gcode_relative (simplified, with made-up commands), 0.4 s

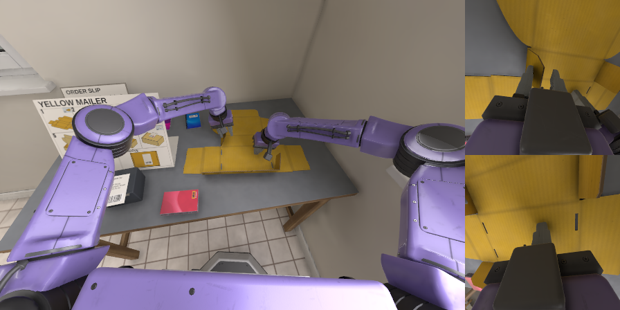R 585 -89 18, 23 24 -94, 11 -97 -22, 0. L 655 54 59, 19 -18 -97, 7 -98 19, 37. Base. Camera 121 5 566, 62 2 -78, 4 -100 0

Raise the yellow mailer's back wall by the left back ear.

T1 G91 G1 X0.0 Y0.0 Z0.0 A0.0 B0.0 C0.0 S0.2
T2 G91 G1 X8.0 Y22.7 Z-13.6 A8.2 B5.0 C-0.1 S37.2
